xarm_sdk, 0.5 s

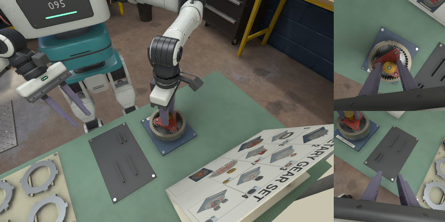R 448 -56 119, 43 27 -86, 54 -84 0, 40. L 540 211 83, 0 0 -100, 70 -72 0, 41. Camera 863 72 591, -55 23 -81, 41 91 -2
right.set_servo_cartesian([448.3, -55.8, 118.7, 179.8, -30.2, 32.5])
right.set_gripper_position(268)
left.set_servo_cartesian([539.6, 210.7, 82.9, 179.9, -0.1, 44.3])
left.set_gripper_position(274)

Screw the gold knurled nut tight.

right.set_servo_cartesian([448.1, -55.9, 118.8, 179.8, -30.2, 32.5])
left.set_servo_cartesian([539.5, 210.9, 82.7, 179.9, -0.1, 44.3])
left.set_gripper_position(8)
